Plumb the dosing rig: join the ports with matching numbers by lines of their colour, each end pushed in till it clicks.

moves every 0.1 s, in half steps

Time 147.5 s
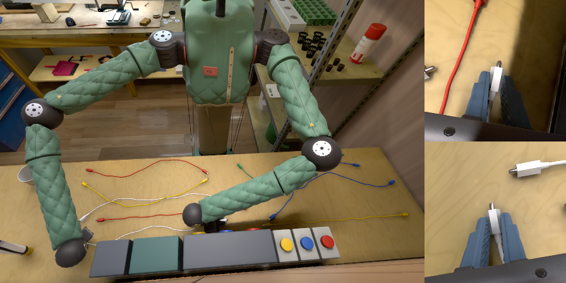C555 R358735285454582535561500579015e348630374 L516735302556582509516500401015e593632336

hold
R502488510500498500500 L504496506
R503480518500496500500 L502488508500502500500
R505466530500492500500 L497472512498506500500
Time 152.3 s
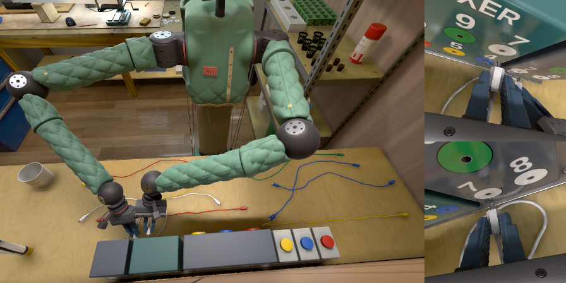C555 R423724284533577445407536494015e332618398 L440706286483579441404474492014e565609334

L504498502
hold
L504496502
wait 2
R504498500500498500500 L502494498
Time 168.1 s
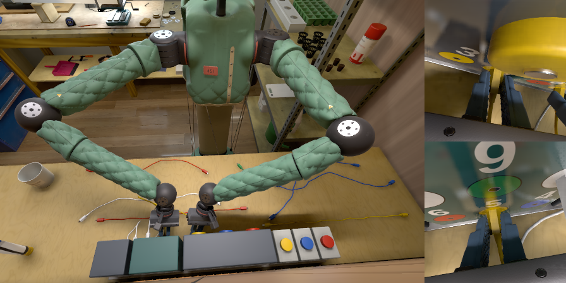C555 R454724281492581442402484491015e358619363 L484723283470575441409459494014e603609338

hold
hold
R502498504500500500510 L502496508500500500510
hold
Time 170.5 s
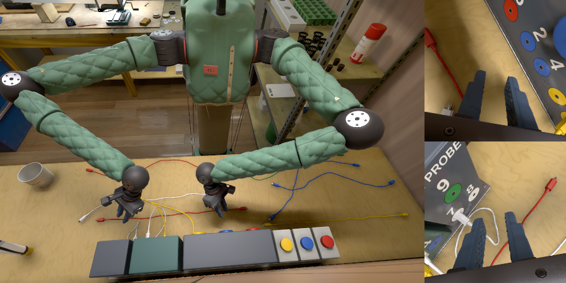C555 R416697295460582459422492562025e339610386 L516715305533581452439480424024e604602339

R421500516496542498500 L551500528508460494500
R419506516498542498500 L551498526508460494500
R421524516498540498500 L551500526510462494500
R421546514496540500500 L551500526510460494500
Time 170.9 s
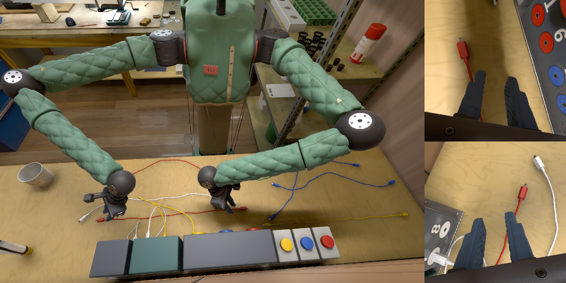C555 R397701298450582472446495584025e335613392 L527715311549582471464488407024e608605339

R421566516496542500500 L553504527510460496500
R423578516496542500500 L549510526510462498500
R431582515496540500500e509528484 L545526524510462498500
R447578512496538500500 L537542522510464498500e506552500
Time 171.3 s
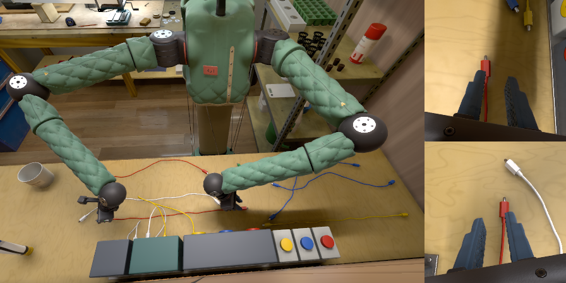C555 R382718301444582485472498596025e333618394 L536719315556583491491496401024e614610341

R466566506496532500500e515514473 L525550515508468498500e494552496
R482548505496526500500e519526471 L514542507506474498500
R494536506498520500500 L506538506504482500500
R500522504498514500500 L502526504502488500500
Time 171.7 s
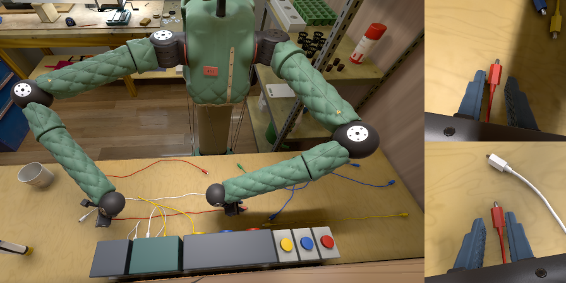C555 R378728302443582494489500599025e336623391 L539728316557582504508500400024e614618341

R502506502 L502512504502494500500
R502500504
hold
L502498502
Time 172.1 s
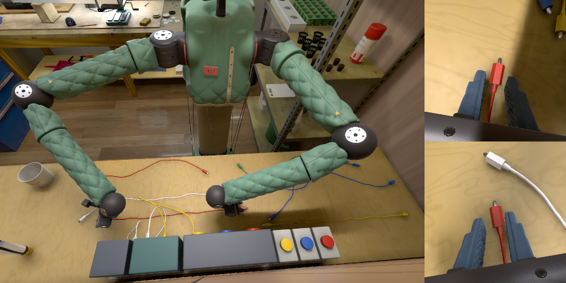C555 R378729302443582494491500600025e336623390 L539729317557582506509501400024e614620341

hold
R500502502 L506504500
R496512504502500500500 L510510500
R494520504502502500500 L514518501498500500500
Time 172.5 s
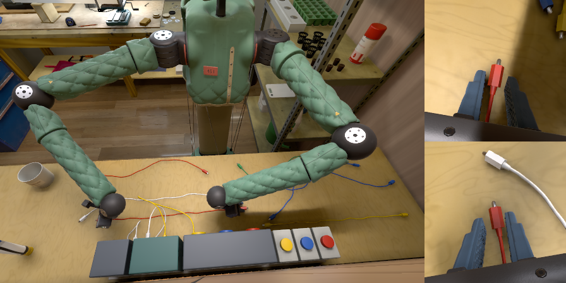C555 R377731302443582495491499600025e336624390 L540731316557582506509501400024e614621341

R492520504 L514520501
R494518502 L514518503
R494510502 L510512502
R498504502
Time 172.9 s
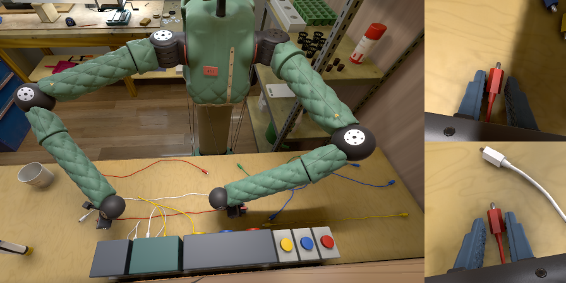C555 R376735302443582496491499600025e337626389 L542735316557582505509500400024e615623341

hold
hold
R502498502500500500475 L502500502500500500475
hold
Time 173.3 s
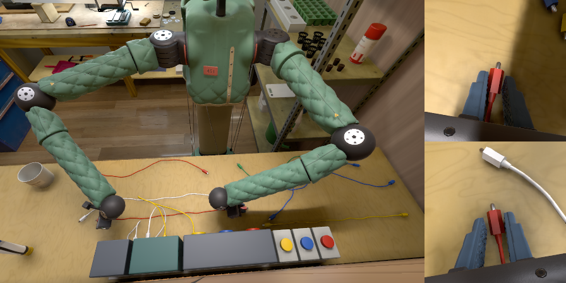C555 R375735302443582495491500600023e337626389 L542735316557582505509500400018e615623341

hold
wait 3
R504488506500498500500 L504492506500502500500
R506478510500496500500 L502480510500504500500
R513458517500490500500 L501460514500512502500
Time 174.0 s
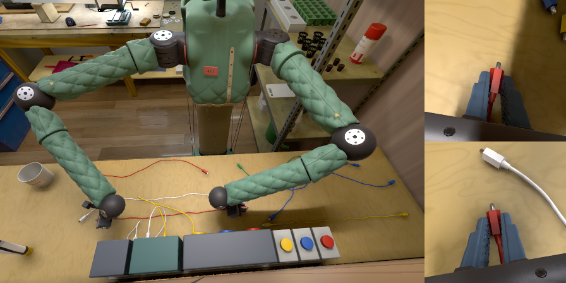C555 R376733302443582495490499599015e336625391 L542733317557582505508500400014e615622341

R525444523500482500500 L499444518500518502500
R545426530500474500500 L497428524500526500500
R560416535500468500500e489474516 L495416528500532500500
R570414535500468500500e494472508 L495414530500534500500
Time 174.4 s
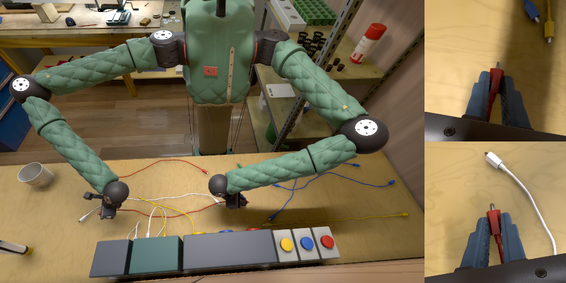C555 R384720308445582485473500596015e332621397 L541720321556582494491500400014e619611342

R574416536500468500500e496474506 L495414528500534500500e502436506
R578414536500466500500 L495414528500534498500
R574414536500466500500 L495414526500534498500
R576414536500466500500 L493414526500534500500
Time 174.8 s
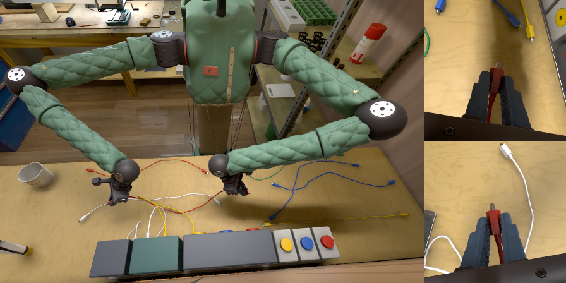C555 R399703314450582472451500587015e330616401 L539703326554582481467500406014e621597345

R578416534500466500500 L493414524500536500500
R581430522502466500500e509474480 L495428516500536500500
R580446510502464500500 L498444502500536500500
R584464494500464500500 L499466484500536500500
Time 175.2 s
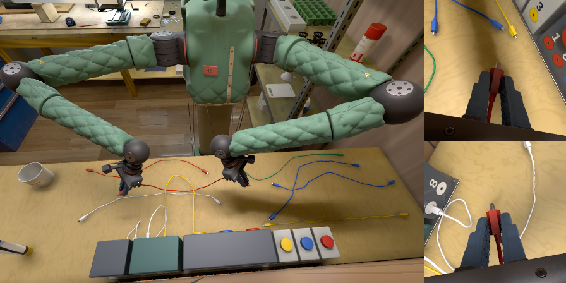C555 R414689319458582461431500573015e331611399 L538688329547582468444500417014e625586349

R589482482500464500500 L497482470500538500500
R588502470500464500500 L498506462500536500500
R584520466500464500500e541498438 L498526458500534500500e508506500
R582542462500464500500e543504434 L498548452500536500500
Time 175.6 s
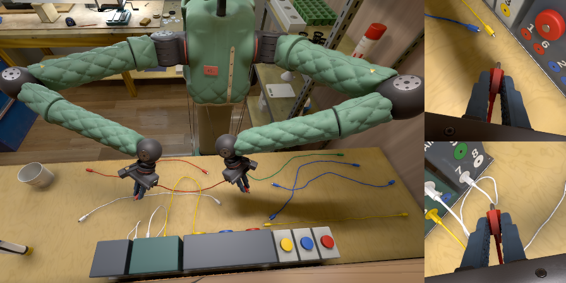C555 R432689313469582452415499553015e337610388 L537689321538582457425500434014e627584350

R586558456500464500500e554514424 L498560448498538500500
R586568454498464498500e553524428 L501566446498536502500
R586570452498464498500e555526431 L501570444500536502500
R584570452500464498500 L501570444500536502500
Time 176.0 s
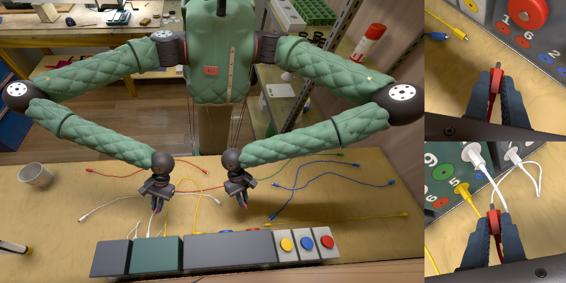C555 R449703303483582446405500530015e348613374 L537703309525582449410500456014e629590350

R582568454500464500500 L499570446498536502500
R574568453500464500500 L500568448498536500500
R558562457498468500500 L500562452500534500500e512558497
R536550464498472498500 L502550460500530500500e526570503
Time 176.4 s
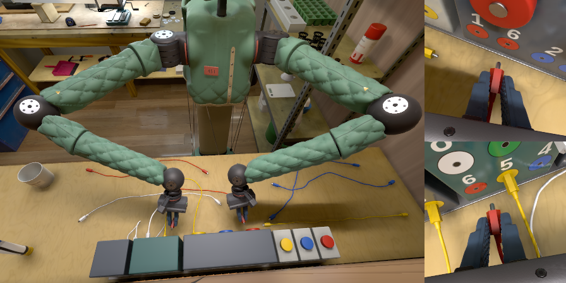C555 R463715294495582444400499508015e358619364 L536715299514582444403500477014e631599349

R521538473500476498500 L503538470500524502500e524560505
R509520482500484500500 L505522484500516502500
R502512490500492500500 L502512490498510502500
hold
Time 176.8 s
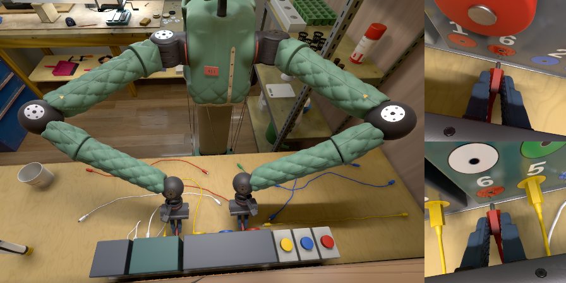C555 R467723288504582443400500493015e359621362 L536723293504582443400499493014e635606350

hold
L502498502
hold
R504498500
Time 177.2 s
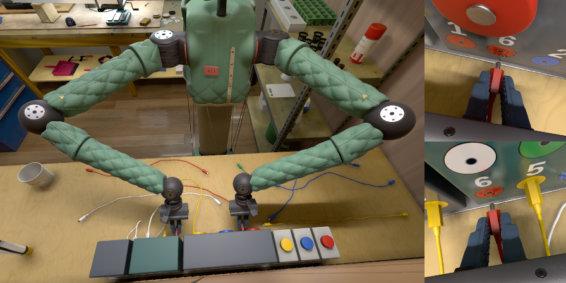C555 R466723288504582443400500493015e359621362 L536723293504582442400499493014e635606350

R504498496500498500500 L502498498502500500500
R502496490 L502498492
R503496488498498502500 L503498488502500498500
R502496490 L502498490
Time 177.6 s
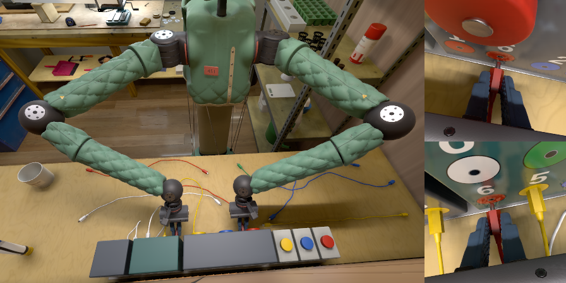C555 R467723285504582443400500492015e360621362 L537724291504582444400500493014e635606350

R502498492 L502496490
R502496490 L502496490
R505496488 L503496488
R503496486 L505498486
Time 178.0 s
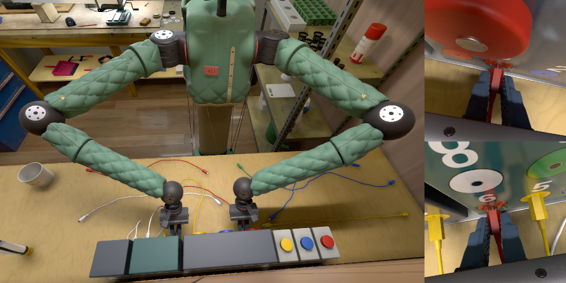C555 R467723284504582443400499492015e361621361 L537723289504583444400500493014e634605350

R503498482e521500483 L505498482
R503498478496500498500e519502485 L503498480498502500500
R503498476 L503500478496500500500
R503496476494500500500 L503498476494500500500
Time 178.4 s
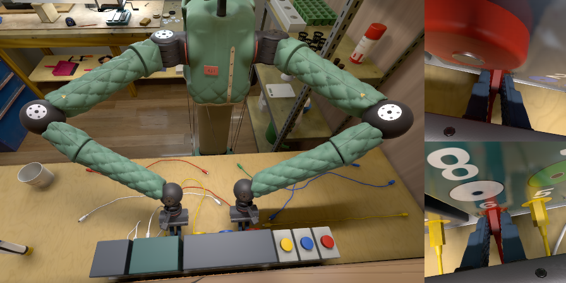C555 R467723282505582443400500492015e362620360 L537723287504582444400501493014e634606349

R503496474
hold
R503496480 L503498482496500502500
R503498488496500500500 L502498490
